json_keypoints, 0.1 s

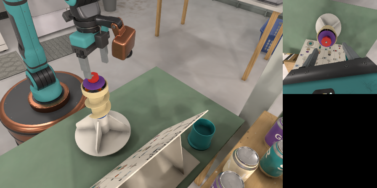R 714 -134 363, 3 0 -100, -15 99 -1, 79. Base. Camera 1092 -475 724, -39 61 -69, 84 55 2
{"arm": {"points": [710.6, -134.0, 482.6, 721.5, -183.1, 362.9, 707.0, -85.2, 362.4]}, "base": [0.0, 0.0, 0.000]}

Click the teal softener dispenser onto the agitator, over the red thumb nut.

{"arm": {"points": [743.7, -95.6, 454.0, 766.7, -151.2, 335.5, 754.1, -37.8, 334.8]}}
